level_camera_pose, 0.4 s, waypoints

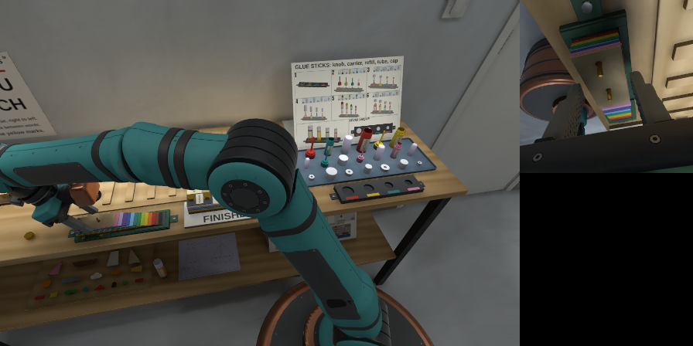R -432 615 430, 42 90 8, -19 0 98, 51. Camera 1448, 2 71 71, 100 -2 0
R392654357542590508481500598051

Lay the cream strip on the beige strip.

R395649359540591510474500597051
